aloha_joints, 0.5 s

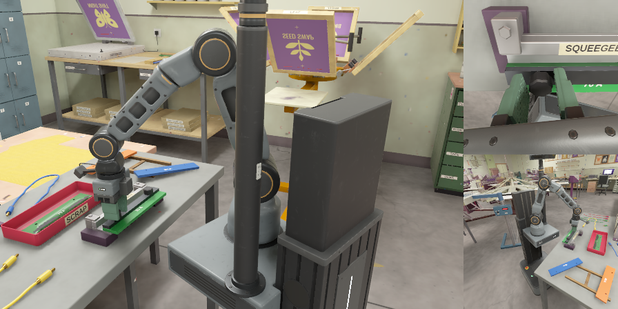R joints -44 12 124 0 45 -167, 316 251 71, 0 -1 -100, 53 -85 0, 33. Torso joints 461. Base. Camera -509 685 586, 64 -67 -37, -72 -69 1
[-0.776, 0.203, 2.164, -0.004, 0.782, -2.916, 0.35, 0.461, 0.000, 0.000, 0.000]

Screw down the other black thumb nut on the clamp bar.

[-0.776, 0.203, 2.164, -0.004, 0.782, -2.916, 0.21, 0.461, 0.000, 0.000, 0.000]
